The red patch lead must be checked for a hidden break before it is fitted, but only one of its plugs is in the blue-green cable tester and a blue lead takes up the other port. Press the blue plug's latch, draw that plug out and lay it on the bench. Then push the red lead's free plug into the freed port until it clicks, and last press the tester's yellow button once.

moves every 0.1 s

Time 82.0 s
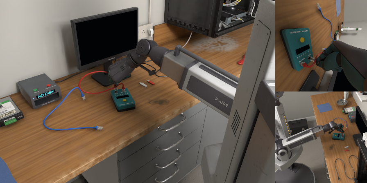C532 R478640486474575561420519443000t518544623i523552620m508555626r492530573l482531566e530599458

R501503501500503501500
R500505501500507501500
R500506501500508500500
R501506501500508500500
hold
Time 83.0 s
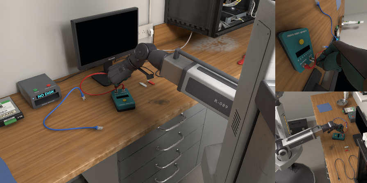C532 R478641486481575564414518452000t517543624i523551620m508555626r492530573l482531566e529601454

hold
hold
Rr500499500
hold
hold
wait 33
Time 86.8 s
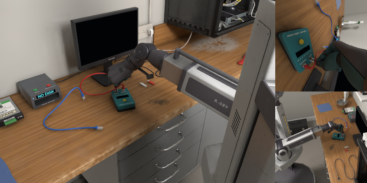C532 R478641486481575564414518452000t517544624i523551620m508555626r492530574l482531566e529601454

hold
hold
hold
hold
hold
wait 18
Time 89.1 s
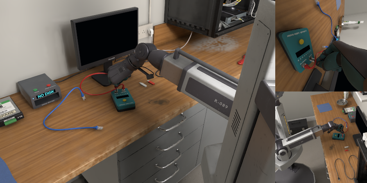C532 R478641486481575564414518452000t517543624i523551620m508555626r492530574l482531566e529601454

R501502501499502502500
R501503501497503504500
hold
R501502501499501502500
R500502501
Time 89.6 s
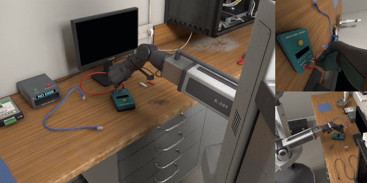C532 R478641486480575562412514455000t517543624i523551620m508555626r492530574l482531566e530602454

hold
hold
R501502501499501501500
R500502500499503502500
hold
hold
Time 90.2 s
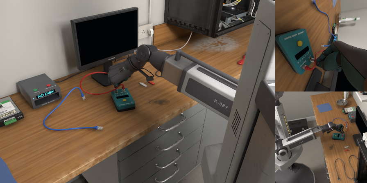C532 R478642486480576562411512457000t517543624i523550620m508555625r492530574l482531566e530602453

R500503501m498489495
R500505501t499515494i500499500m498488495r500500499
R501506501t500517493i499498499m498487494r500500498
R501506500t500518492l501500499
Rt500519492m498487494r500500498
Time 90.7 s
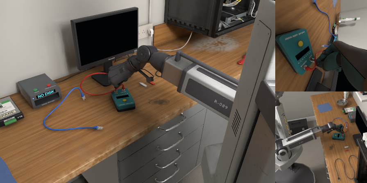C532 R478642486480575563411512457000t516543624i523550620m507554625r492530573l482531565e530603453

Rt501520491i499497499m498486493r500500498
Rt501522490r500500498l501500499
Rt502523490i500497499m500485493r500500497
Rt503524489i500497499
Rt503525488i499496499m500484492l501500499
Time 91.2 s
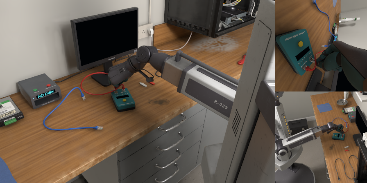C532 R478642486480575563411512457000t516542624i523549619m507553625r492530571l483531564e530603453

Rt501527487r499500498
Rt501528486i498495498m496483491r499500498
Rt503529486i499495498m498482491r499500497l501500499
Rt503530484i499494497m498482490
Rt503531483
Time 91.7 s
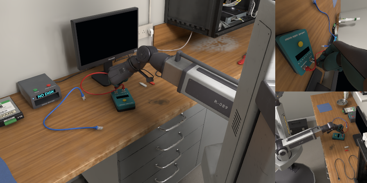C532 R478642486480575563411512457000t516542624i523548619m506553625r492530569l483531562e530603453

Rt503532483i498493497m498481489r500500497l501500499
Rt504533482m498480489
R501504502t504534481i498493497
R501502502t504535480i498492496m498479488r500500497l501500499
R501501502t504536479
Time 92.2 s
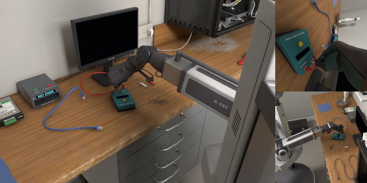C532 R478642486480576563411512457000t516542624i523548619m506553625r492530567l483531560e530603453

R501501501t504537478i497491496m497478487
Rt505538477m497477487r500500498
Rt505539476i498490495m497477486l501500499
Rt505534481i502491496m498481489
R501502501t503529485i501494498m498483491l501500501
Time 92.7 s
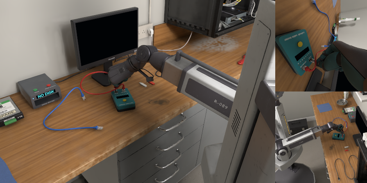C532 R478642485480576562411512457000t515542624i523547619m506552625r492530565l483530558e530603453

Rt502523489i498499499m498486493r499500501l501501502
Rt501517493i499502501m499489495r499500502l501501504
Rt500514495i500502501m498491496r499500504l501501505
Rr500500504l501500505
Rr500500503l501500505
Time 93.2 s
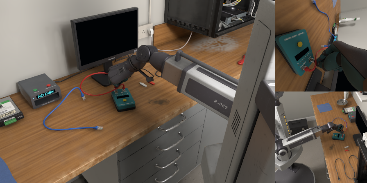C532 R478642486480576562411512457000t516542624i522549619m506553625r492530570l483531562e530603453

Rr500500502
hold
Rr500500501l500501502
R501501501500502500500
R501500501500504499500
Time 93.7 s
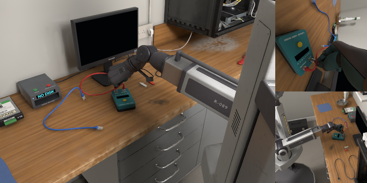C532 R478642485482576563410512459000t516542624i522550620m506553626r492530573l482531566e530603453

R500500501500508498500
R499501500501512497500
R500501500501511497500
R500500500
hold
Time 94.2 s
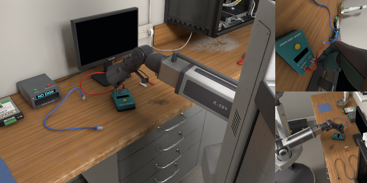C532 R478642485493576565406517471000t516542624i522550620m506553626r492530573l482531566e526601449

hold
R501501500500501500500
R501500499500503500500
R500500499500506500500
R500500499
R500500500500502501500
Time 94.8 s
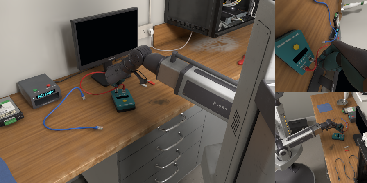C532 R478642485497575566404517476000t516542624i522550620m506553626r492530573l482531566e525601447

hold
hold
hold
R501500501495501499500
R501500503491502498500
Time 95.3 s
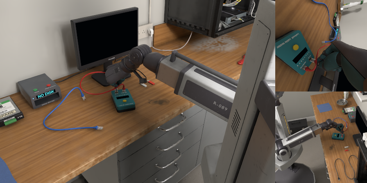C532 R478641485498578563404517476000t516542624i522550620m506553626r492530573l482531566e525601448

R500499504489502498500
R500499504489501498500
R500500503493500498500
hold
hold
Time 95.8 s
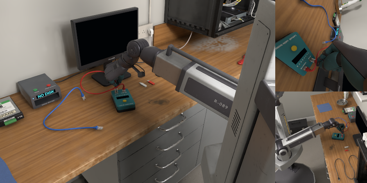C532 R477641486501585553405517475000t516542624i523550620m506553626r492530573l482531566e522598454

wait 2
R501501501
R501503501
R501504501
R501504500
hold
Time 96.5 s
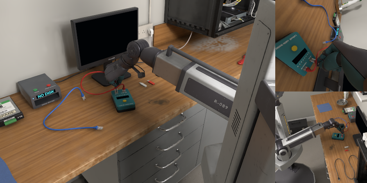C532 R477642485501584553405517475000t516542624i522550620m506553625r492530573l482531566e522598454

R501504501
hold
hold
hold
R502502501
R502500501
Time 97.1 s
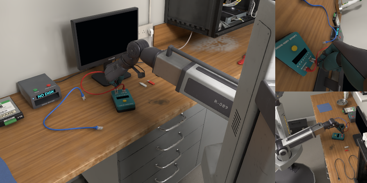C532 R477642486501585553405517475000t516542624i523550620m506553625r492530573l482531566e522598454

R501501500501501501500
R501501500503501501500
R502502500
R502504501
R501505501
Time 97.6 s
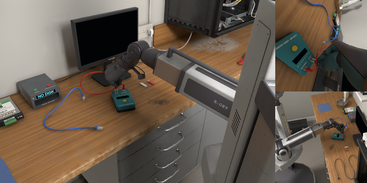C532 R477642485501583556404517476000t516542624i523550620m506553626r492530573l482531566e523599452

R501506501
Rt500515494i500499500m499490495
Rt500516493m499489494r499500499l501500500
R501506501t501517492i500498499
Rt501519492i500498499m500488494r500500498l501500499
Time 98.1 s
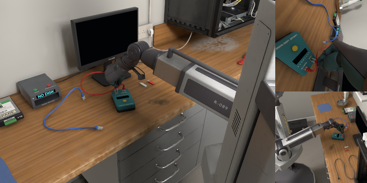C532 R477642485501583556404517477000t515542624i523549619m505553625r492530573l482531566e522599452

hold
Rt502521491i499497499m500487494r500500498l501500499
R502504501502500500500t501522490m499486493r500500498
R502504500504500500500t501524489i499496498r500500498l501500499
R501503501504500500500t500520492i499497499m498487494
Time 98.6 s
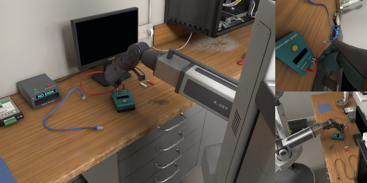C532 R477642485500582558404517477000t515542624i523549619m504553625r492530571l482531564e523600451

R501499501t503521491
Rt503522490i499497499m503486493
Rt502523489
Rt501524489i499495498m498484492r499500498
Rt499522489i499496498m496485492l501500500
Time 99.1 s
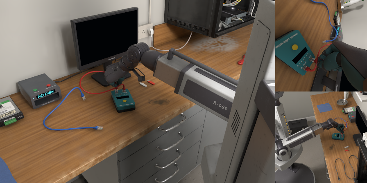C532 R477642486501580560404518477000t518543624i523550620m509554626r492530570l482531563e523600450

Rt498516493i499498499m496488494r500500499
Rt498513495i499500500m496489495r500500501l501501501
Rl501501502
Rt499514495i500499500r499500502l501501503
Rt500515494m500488495
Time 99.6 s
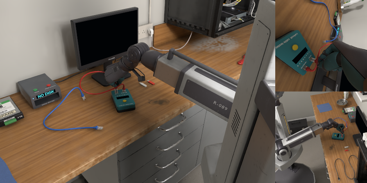C532 R477642486501580560404518477000t516543624i523551620m506554626r492530572l482531564e523600450

Rt500516493i500497499m499488494l501500501
R501502501500500501500t500518493m499487494r500500499
R502505501500501501500t500519492i499496499r500500498
R502506500501501502500t501520491i499496498m499486493l501500499
R502506500503501502500t500521490i498495498m498485492r500500498
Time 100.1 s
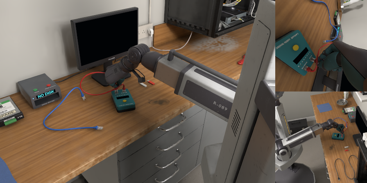C532 R478643486501580560404517478000t517543624i524551620m508554626r492530572l482531565e523601450

R502505499504500502500t500522490m497484492r500500498
R502505499504500502500t500523489i498494498r500500498l501500499
R502505500t499519492i499496499m497486494r500500498
R502504500501500501500t498513495i500499500m497489495r500500499l501500501
Rr500500501
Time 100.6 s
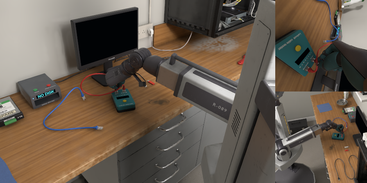C532 R478644485499576565404516479000t517543624i523550620m508554626r492530570l482531563e525604447

Rl501501503
hold
Rt500515493i499498499m499488494
R501504502501500501500t500517493i499497499m499487494l501500501
R501506501502501501500t500518493l501500500
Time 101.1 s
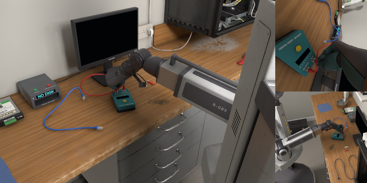C532 R478645485498576565404516479000t517543624i523551620m507554626r492530572l483531565e525604447

R502507501503501502500t500519492i499496499r500500498
R502508501502501502500t499513495i500499500m498489495r500500499
R502509501
R501510501r499500500l500500501
R501509502t500515494
